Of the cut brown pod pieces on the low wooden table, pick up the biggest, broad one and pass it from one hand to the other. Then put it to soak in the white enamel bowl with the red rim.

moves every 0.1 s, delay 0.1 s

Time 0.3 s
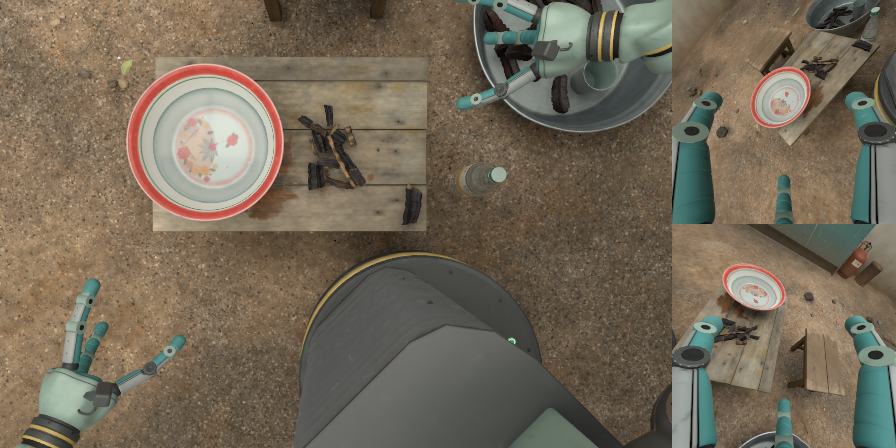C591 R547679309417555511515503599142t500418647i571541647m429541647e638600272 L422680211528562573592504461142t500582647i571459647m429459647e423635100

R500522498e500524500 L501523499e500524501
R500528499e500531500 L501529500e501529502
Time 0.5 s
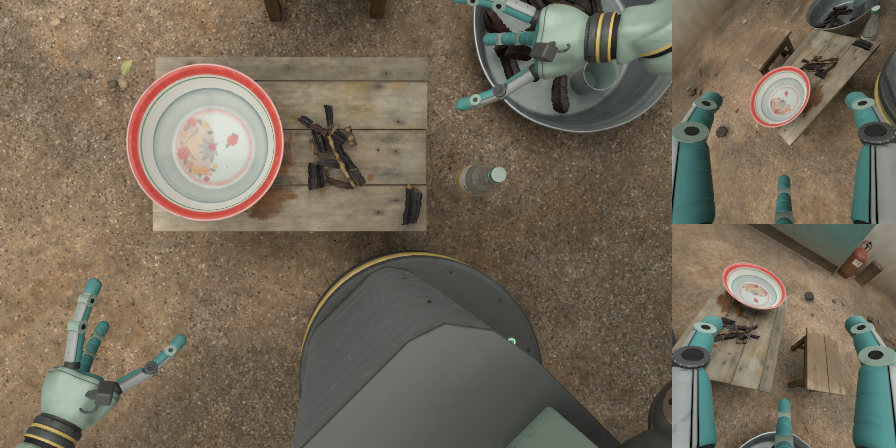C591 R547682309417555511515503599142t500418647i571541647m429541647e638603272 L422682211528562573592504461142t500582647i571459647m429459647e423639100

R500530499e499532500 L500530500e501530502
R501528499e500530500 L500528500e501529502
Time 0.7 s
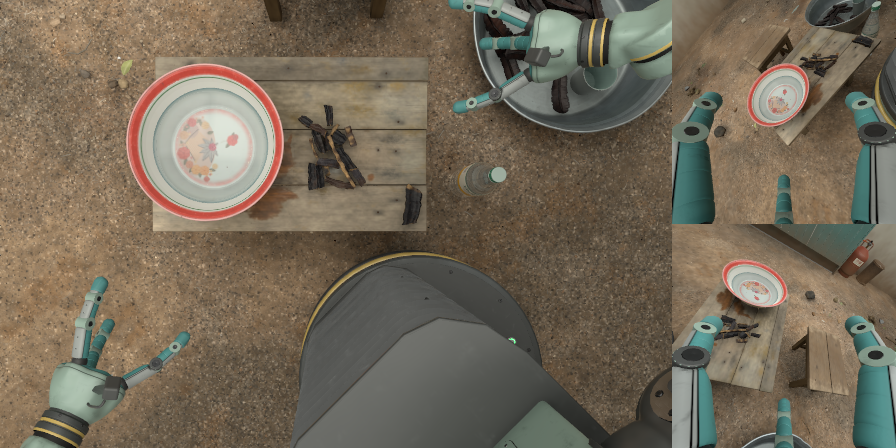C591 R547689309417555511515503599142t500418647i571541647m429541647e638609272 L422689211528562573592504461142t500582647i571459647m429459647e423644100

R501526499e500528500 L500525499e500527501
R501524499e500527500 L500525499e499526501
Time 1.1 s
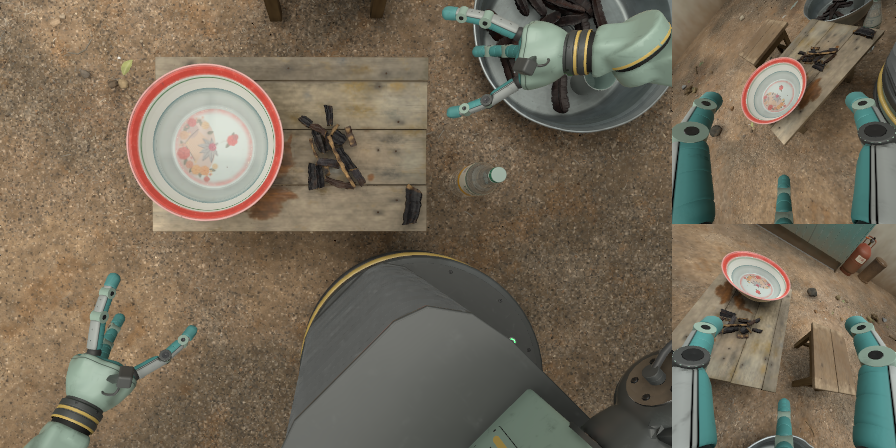C591 R547698309417555511515503599142t500418647i571541647m429541647e638618272 L422698211528562573592504461142t500582647i571459647m429459647e423653100

R500523498e500525500 L500523499e500525501
R500522499e500525500 L500522499e500524501
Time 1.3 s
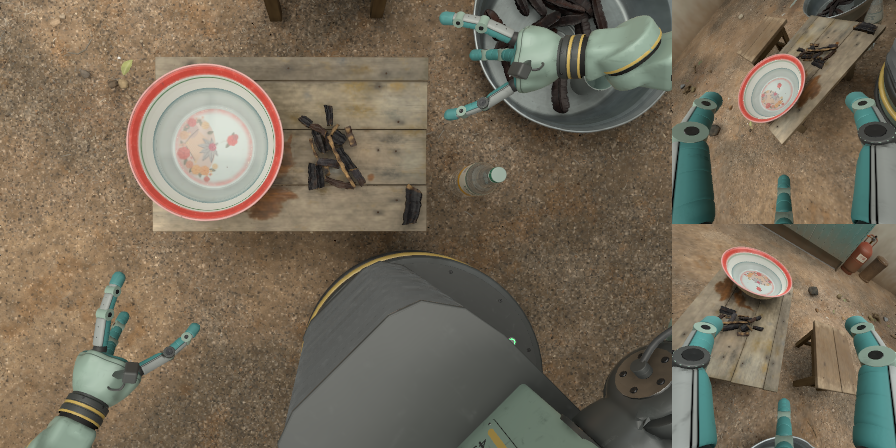C591 R547702309417555511515503599142t500418647i571541647m429541647e638622272 L422703211528562573592504461142t500582647i571459647m429459647e423658100

R501520499e500523500 L500521499e499523501
R501521499e500524500 L500522500e499524501
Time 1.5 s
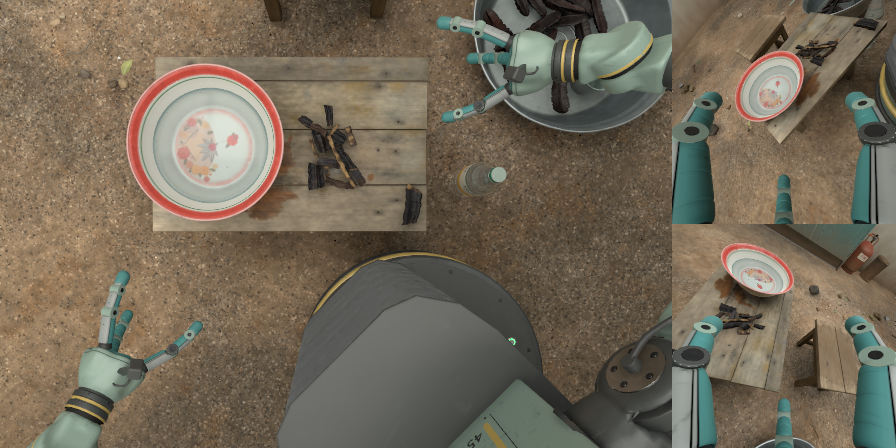C591 R547705309417555511515503599142t500418647i571541647m429541647e638626272 L422706211528562573592504461142t500582647i571459647m429459647e423662100

R501520499e500523500 L501520500e499524501
R500516499e500519500 L501516500e499522500
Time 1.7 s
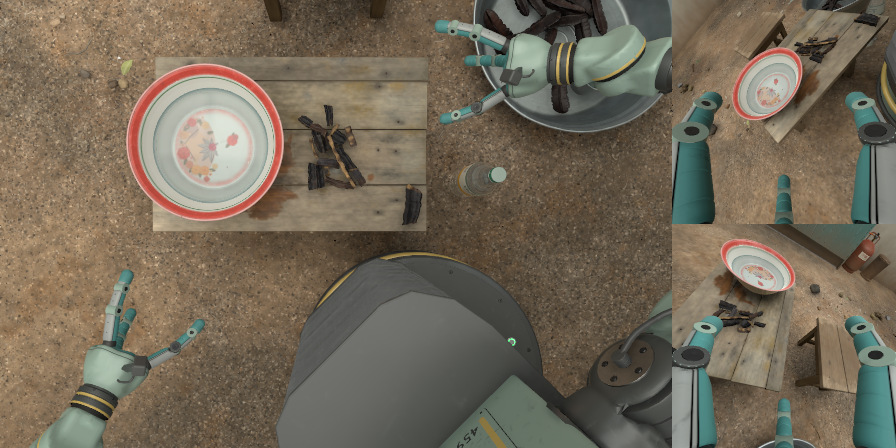C591 R547709309417555511515503599142t500418647i571541647m429541647e638630272 L422709211528562573592504461142t500582647i571459647m429459647e423666100

R501509499 L500509499
L500503499
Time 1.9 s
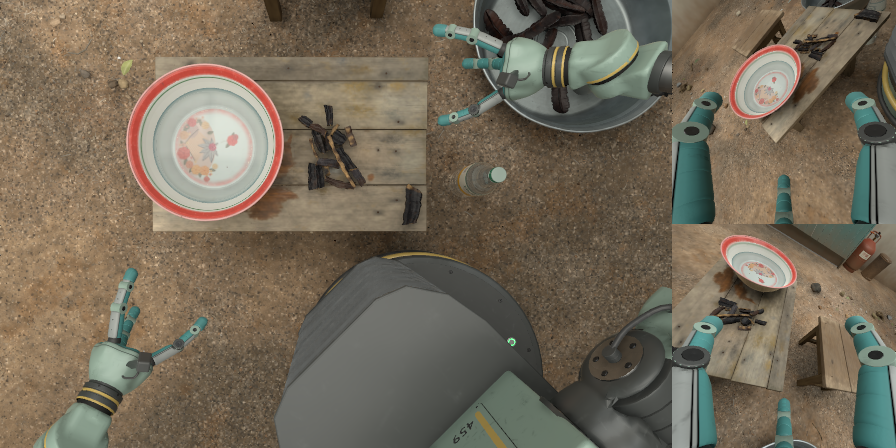C591 R547712309417555511515503599142t500418647i571541647m429541647e638633272 L422712211528562573592504461142t500582647i571459647m429459647e423669100

R501499499
hold
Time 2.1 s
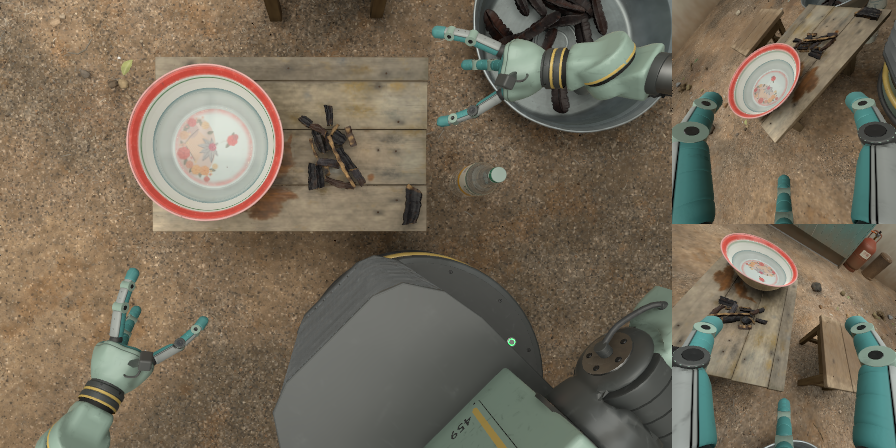C591 R547712309417555511515503599142t500418647i571541647m429541647e638633272 L422713211528562573592504461142t500582647i571459647m429459647e423669100

hold
R501502492499503500500 Lt500497500i497502500m503502500
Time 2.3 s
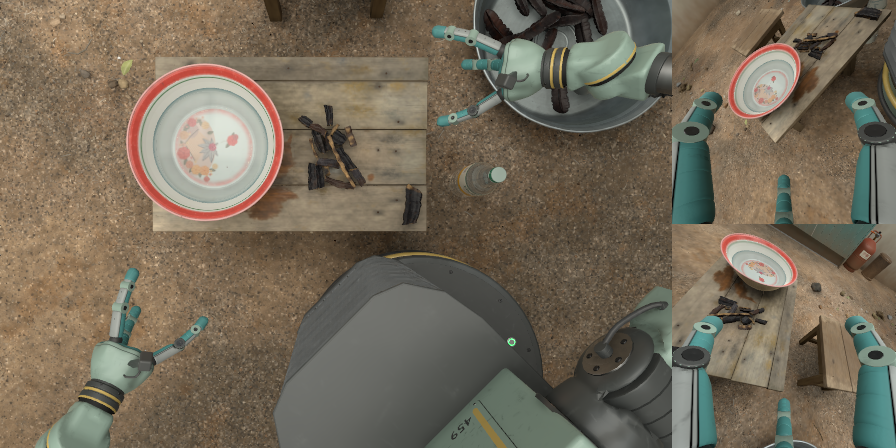C591 R547712309417555511515503599142t500418647i571541647m429541647e638633272 L422713211528562573592504461142t500582647i571459647m429459647e423669100

R503504485498507501500 Lt500488500i490506500m510506500
R503506480497509501500 Lt500488500i490506500m510506500
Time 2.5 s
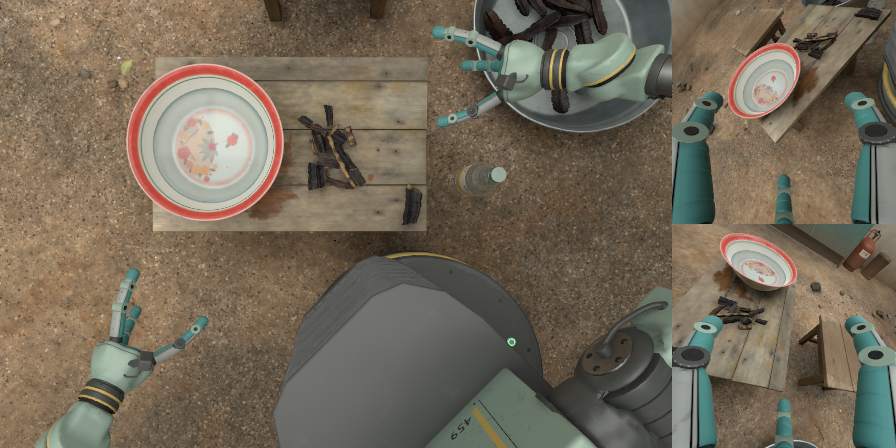C591 R547713308417555513518504598142t500418647i571541647m429541647e639632272 L422713211528562573592504461139t500578647i567461647m433461647e423669100

R504507479496510500500 Lt500490500i490505500m510505500
R504506480496509500500 Lt500493500i490505500m509505500
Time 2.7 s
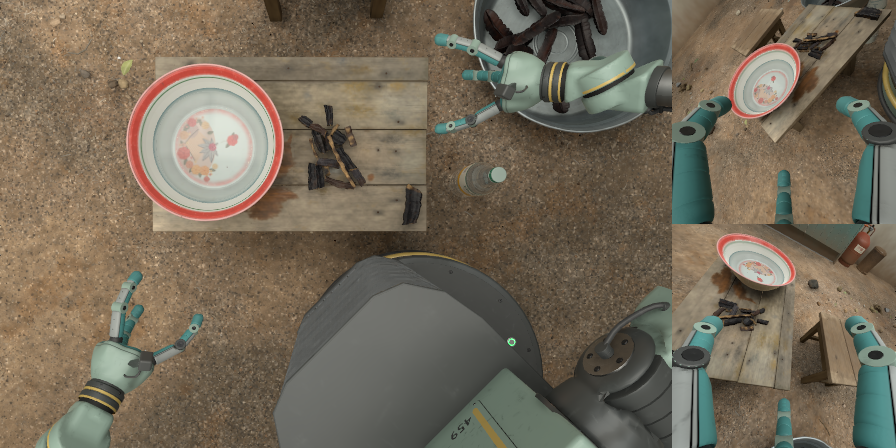C591 R548714304418555516523506597142t500418647i571541647m429541647e639631272 L422713211528562573592504461123t500570647i560465647m440465647e423669100

R504506480496508500500 Lt500494500i491505500m509505500
R504506480497508500500 Lt500495500i497502500m503502500
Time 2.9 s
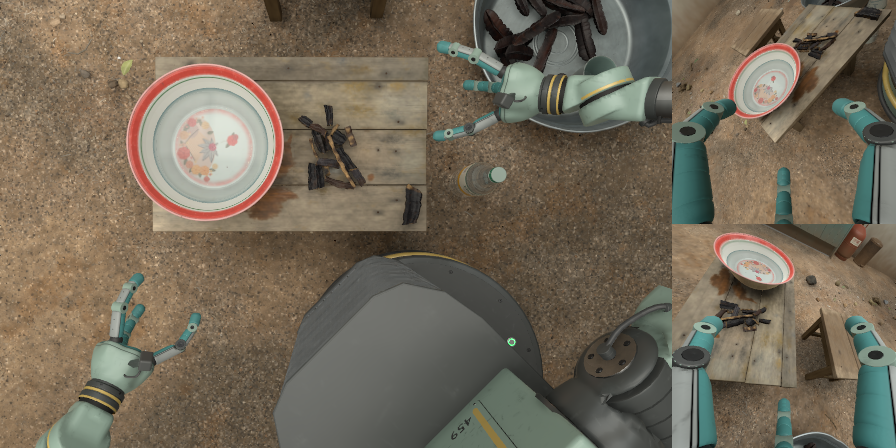C591 R549716300419555519529509595142t500418647i571541647m429541647e639630271 L422713211528562573592504461110t500565647i553469647m446469647e423669100

R503506481497508500500 Lt500494500i497502500m503502500
R503506481496509500500 Lt500500501i493504500m507504500
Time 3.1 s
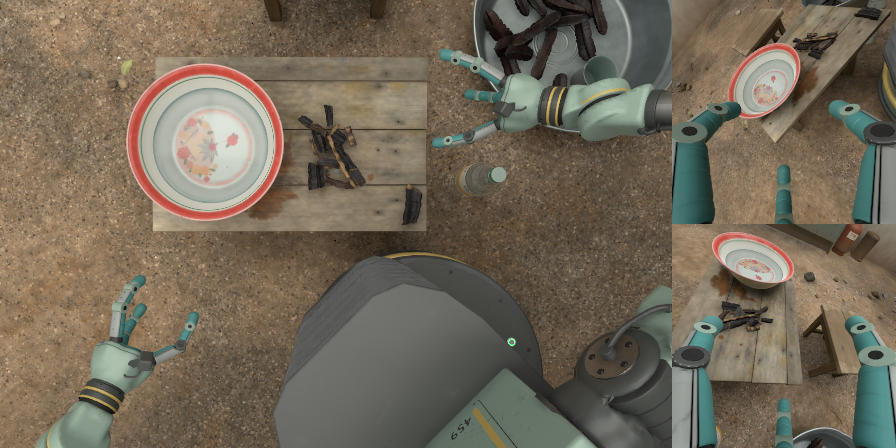C591 R549717298420555522533511594142t500418647i571541647m429541647e640630271 L422713211528562573592504461108t500563647i553469647m446469647e423669100

R504509475495512500500 Lt500503500i499501500m501500500
R505512466493516500500 Lt500498500m500501500
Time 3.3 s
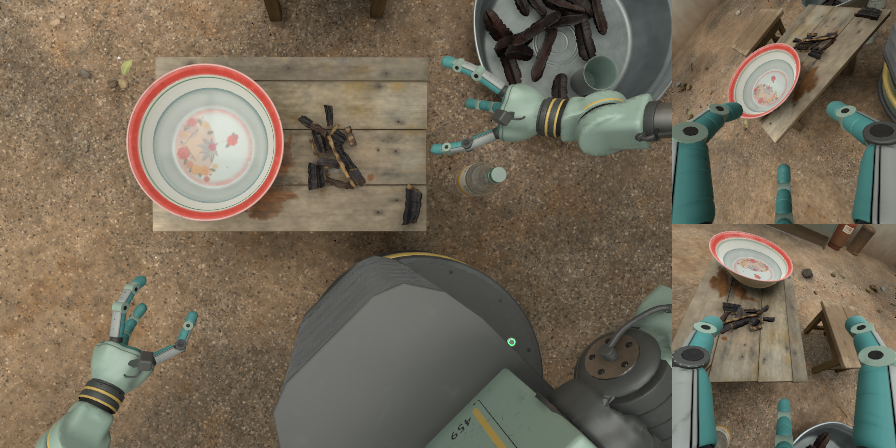C591 R550718295421556525538513592142t500418647i571541647m429541647e640631271 L422713211528562573592504461103t500563648i549471647m450471647e423669100

R507515459492519499500 Lt500488500i489507500m512507500
R508518453491523499500 Lt500496500i501500500m499500500
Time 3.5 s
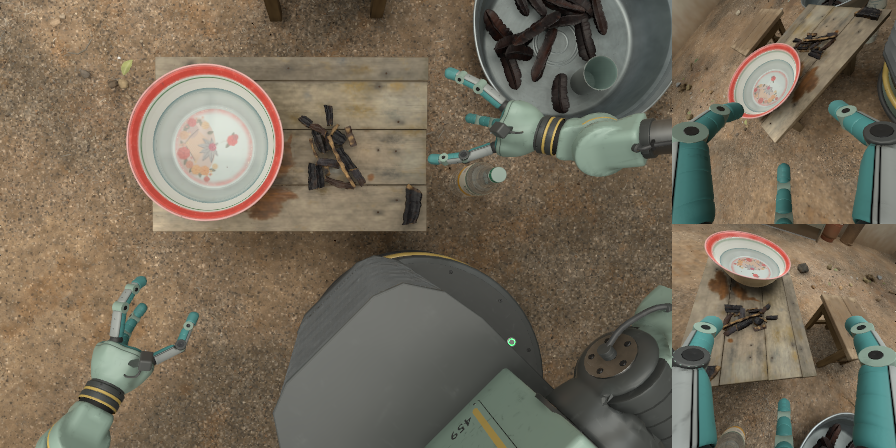C591 R550720288424557530547518586142t500418647i571541647m429541647e640632271 L422713211528562573592504461100t500560647i550471647m450472647e423669100

R510522443489527499500 Lt500495500i494503500m506503500
R511526434488531500500e494556497 Lt500504499i506496499m493496499
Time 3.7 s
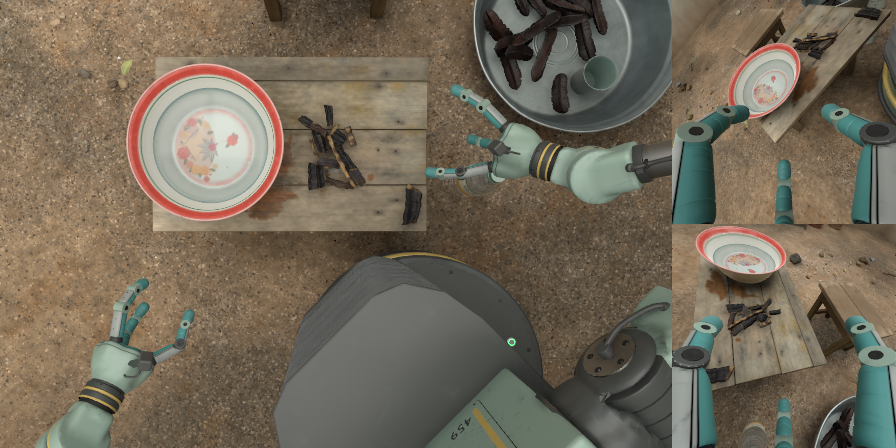C591 R552724280429559538559522577142t500418647i571541647m429541647e640638270 L422713211528562573592504461094t500557647i547473647m453473647e423669100

R512527430487533500500e492571490
R511526431487533500500e489580483
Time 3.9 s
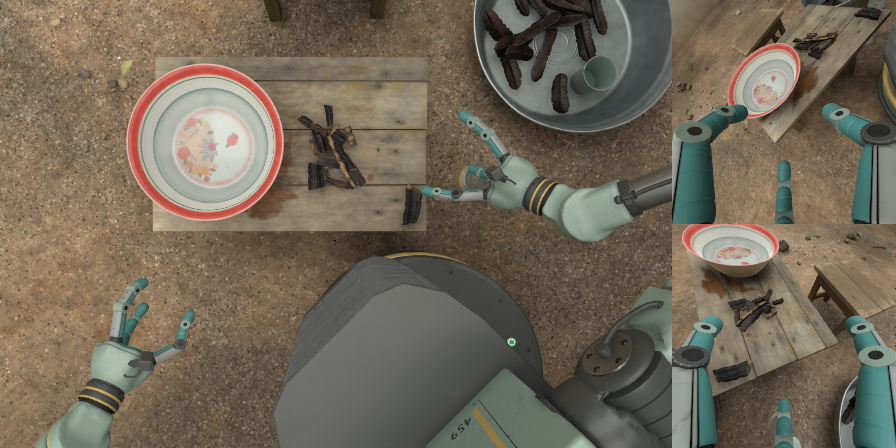C591 R554729268436562546572528563142t500418647i571541647m429541647e639649269 L422713211528562573592504461098t500558647i549472647m451472647e423669100

R511524435487532500500
R510521444488527500500
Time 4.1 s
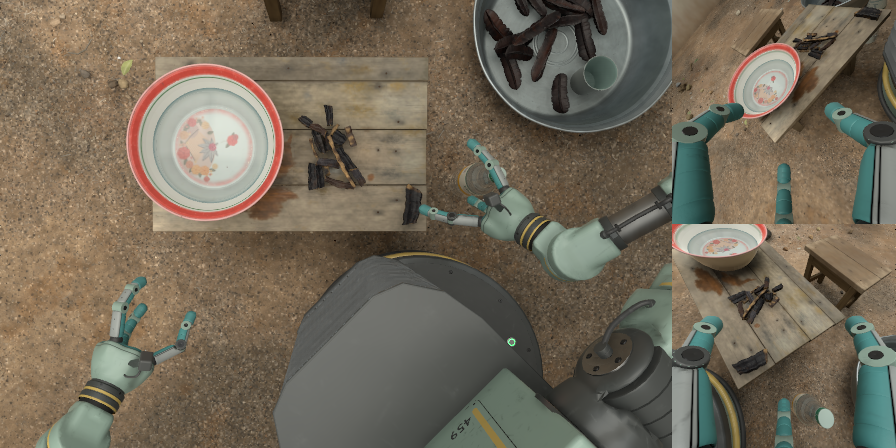C591 R556733257445566552583532546142t500418647i571541647m429541647e637663265 L422713211528562573592504461102t500559647i551471646m449470646e423669100

R508516458491521500500
R505510473495514500500
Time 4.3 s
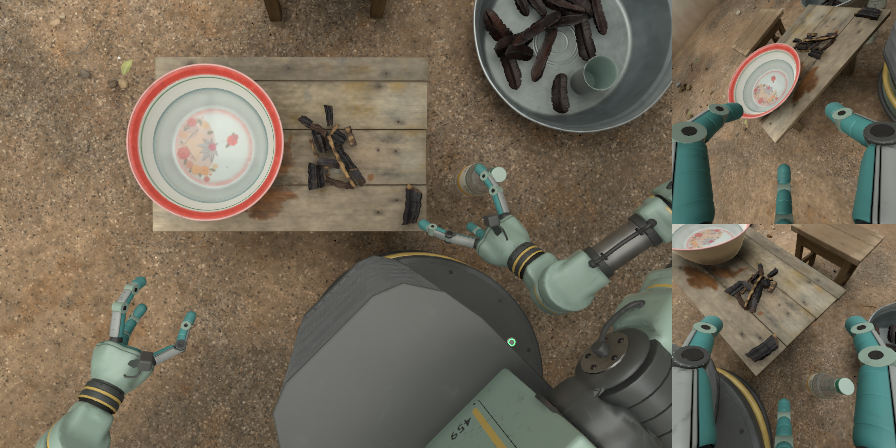C591 R558737249453569554588535532142t500418647i571541647m429541647e636673260 L422713211528562573592504461103t500559647i551470646m449470646e423669100

R502505487
R501502495499503500500
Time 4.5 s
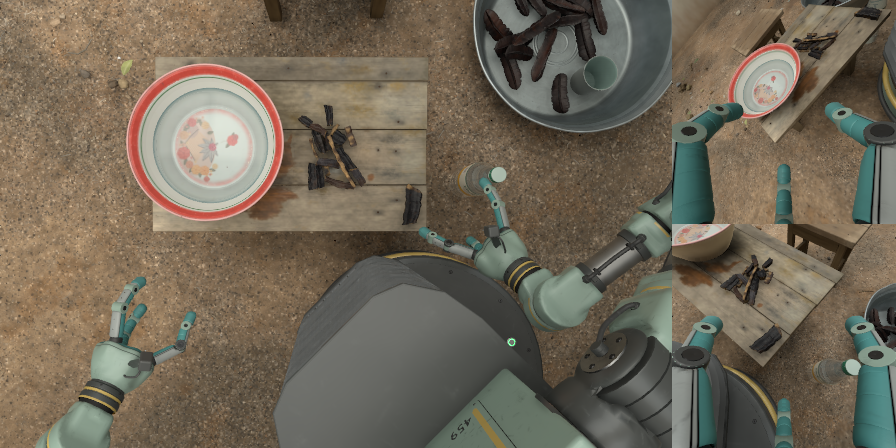C591 R558738246456570556590535526142t500418647i571541647m429541647e635678257 L422713211528562573592504461103t500559647i551470646m448470646e423669100

hold
hold
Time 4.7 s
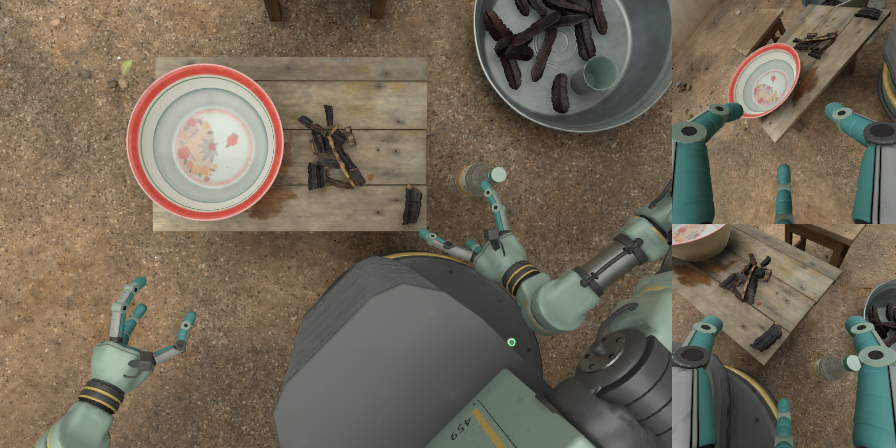C591 R558738245456571556590535525142t500418647i571541647m429541647e635678256 L422713211528562573592504461103t500559647i551470646m448470646e423669100

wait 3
L501498499
hold
hold
L500498500
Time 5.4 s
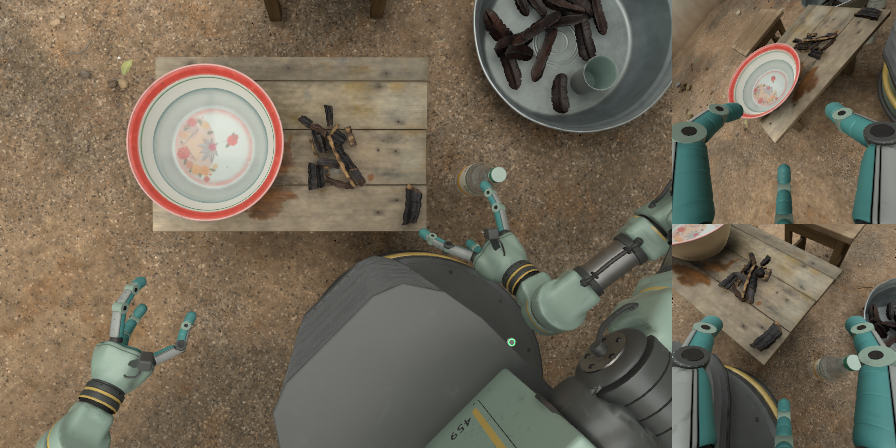C591 R558738246456571556590535526142t500418647i571541647m429541647e635678257 L422713211528562573592504461103t500560647i551470646m448470646e423669100

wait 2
R494500508
R487502518
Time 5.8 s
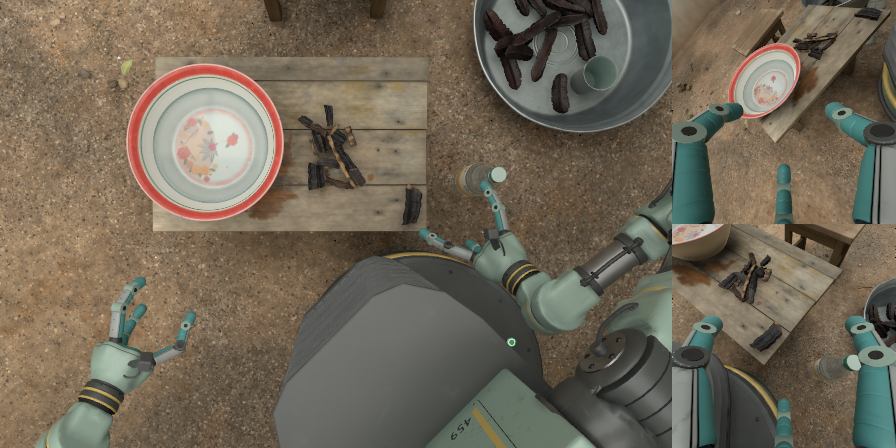C591 R558738246456571556590535526142t500418647i571541647m429541647e635678257 L422713211528562573592504461103t500560647i551470646m448470646e423669100

R478505533500501500500
R472507542
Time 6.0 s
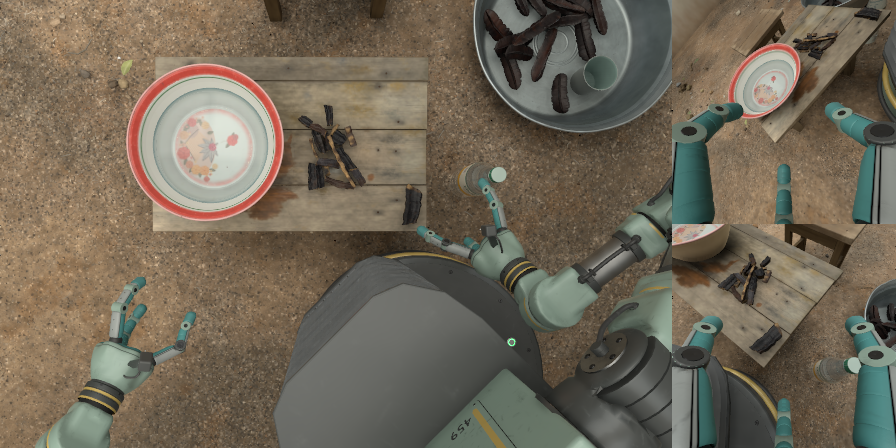C591 R555739251456571556590535525142t500418647i571541647m429541647e633677259 L422713211528562573592504461103t500560647i551470646m448470646e423669100

R468508547500502500500
R468509547
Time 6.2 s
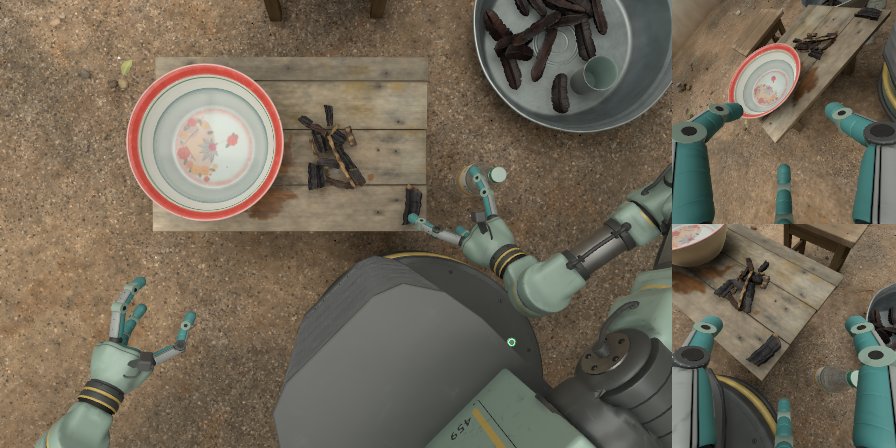C591 R551740256457571556590535525142t500418647i571541647m429541647e629677263 L422713211528562573592504461103t500560647i551470646m448470646e423669100

R473512539
R481515529500501500500
